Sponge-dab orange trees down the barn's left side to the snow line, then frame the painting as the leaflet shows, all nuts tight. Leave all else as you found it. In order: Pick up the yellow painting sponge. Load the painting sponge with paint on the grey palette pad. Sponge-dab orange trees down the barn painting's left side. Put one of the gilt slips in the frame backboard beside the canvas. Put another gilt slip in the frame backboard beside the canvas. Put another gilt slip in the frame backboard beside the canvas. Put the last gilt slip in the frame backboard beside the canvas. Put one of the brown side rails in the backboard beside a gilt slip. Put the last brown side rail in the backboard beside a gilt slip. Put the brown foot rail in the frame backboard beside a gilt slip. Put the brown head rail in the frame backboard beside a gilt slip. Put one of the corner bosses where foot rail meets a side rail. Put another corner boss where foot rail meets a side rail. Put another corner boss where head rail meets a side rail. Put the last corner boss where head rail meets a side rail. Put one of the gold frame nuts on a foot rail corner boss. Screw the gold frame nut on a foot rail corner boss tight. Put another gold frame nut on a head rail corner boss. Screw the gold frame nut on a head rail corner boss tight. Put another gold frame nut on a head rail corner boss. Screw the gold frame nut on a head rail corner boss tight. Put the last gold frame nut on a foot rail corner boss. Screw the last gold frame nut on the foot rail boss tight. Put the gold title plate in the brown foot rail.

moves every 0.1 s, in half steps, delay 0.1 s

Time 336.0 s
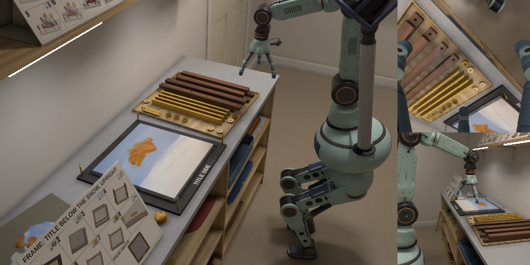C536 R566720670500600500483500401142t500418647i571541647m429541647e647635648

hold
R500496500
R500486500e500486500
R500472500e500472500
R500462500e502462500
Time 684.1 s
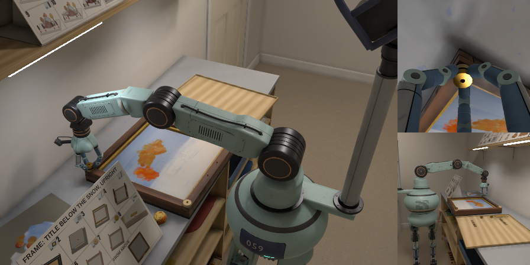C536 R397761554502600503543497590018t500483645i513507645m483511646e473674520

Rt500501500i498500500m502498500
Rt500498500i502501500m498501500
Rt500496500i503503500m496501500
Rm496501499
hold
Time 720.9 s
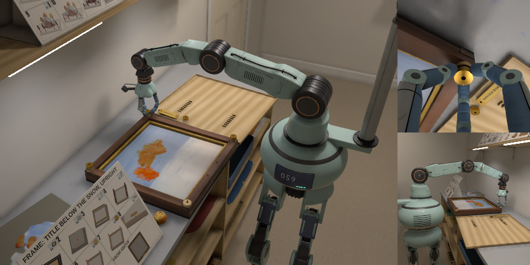C536 R443760647502600499566499575021t500482646i516509646m484509646e515674607

R500498500502614499500
R500498500504614498500
R499498498504604498500
R499500498502566499500
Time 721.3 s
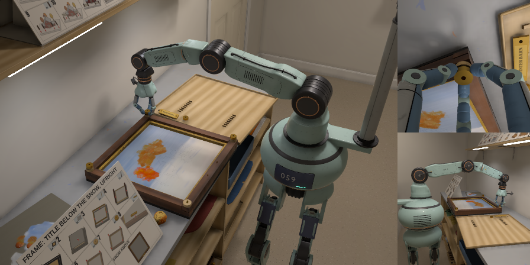C536 R443760647503600499600497509021t500482646i516509646m484509646e515674607

R500498500500522500500
hold
hold
hold
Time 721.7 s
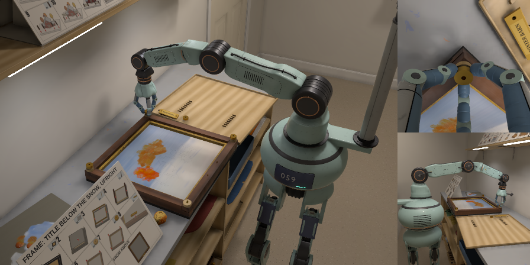C536 R443760647503600499598497480021t500482646i516509646m484509646e515674607

hold
R499498498
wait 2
Rt500504498i494498497m505495497
Rt500499500i499500500m501500500
Rt500498500i502501500m498501500
Rt500496500i503502500m496502500
hold
Rm498501500
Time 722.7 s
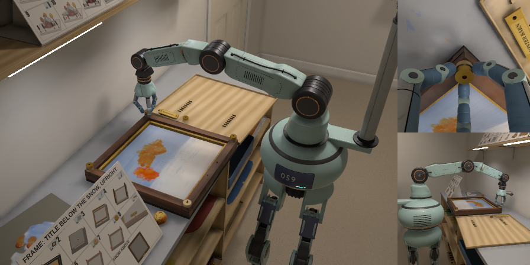C536 R443760646503600499598497480027t500478646i520511646m482511646e515674607

Rm498501500
Rt500499500
R502500499500474500500
R502500499498428501500i501501500
R500498500498396501500
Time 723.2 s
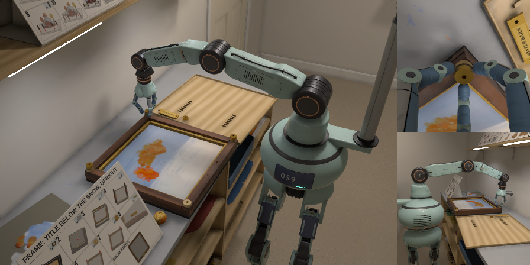C536 R443760646503600500600497496031t500476646i520512646m479512646e515674607

R499500503498388501500
R500500500498388501500
R500500500498388501500
R500500500498384501500
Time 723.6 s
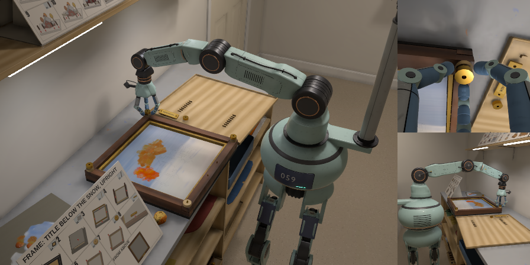C536 R443760646503600500569498572032t500476646i521512646m479512646e515673607

R500502500498386501500
R500500500496386500500
R500500500497386499500
R500500500498384501500
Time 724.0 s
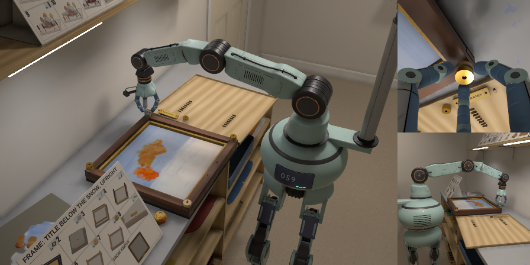C536 R443760647503600499489501599032t500476646i521512646m479512646e515673607

R500500500498386501500
R500500500498388501500
R500500500497386499500
R500500500497384499500
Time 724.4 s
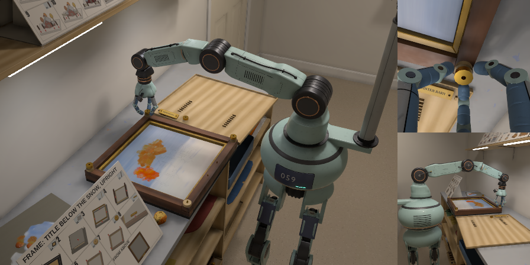C536 R443760646502600500417502555032t500476646i521512646m479512646e515673607

R500500500498386501500
R500500500498386501500
R500500500498386501500
R500500500497386499500
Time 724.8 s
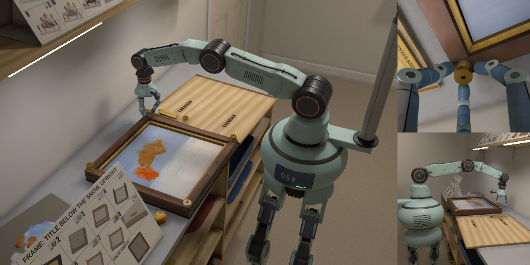C536 R443760647502600500404502472032t500476646i521512646m479512646e515673607

R500500500497386499500
R500500500498386501500
R500500500498386501500
R500500500498386501500
